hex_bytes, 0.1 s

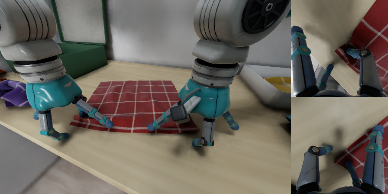R 105 199 157, 0 100 0, 0 0 100, 50, tips 0 -32 123, 92 0 112, 0 32 123, -96 0 109. L -179 201 178, 0 100 0, 13 0 99, 50, tips 0 32 123, 96 0 108, 0 -32 123, -97 0 108. Base. Head 4 34. Camera 1015, 0 56 83, 100 0 0

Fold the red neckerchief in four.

8008007B38008008009A88008008008008008008008008008008008008008007C080080080099F800800800800800800800800800800800800800800800800800
